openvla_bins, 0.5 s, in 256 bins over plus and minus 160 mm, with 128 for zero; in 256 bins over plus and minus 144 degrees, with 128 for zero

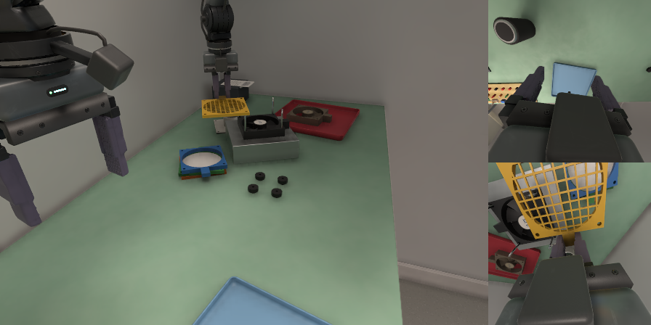R -65 -201 921, 2 87 50, -99 8 -11, 21. L -182 24 337, 2 87 50, 53 -43 73, 94. Base. Camera 453, -2 -87 -50

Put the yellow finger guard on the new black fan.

195 106 167 128 127 128 0 128 128 128 128 128 128 255 128 128 128
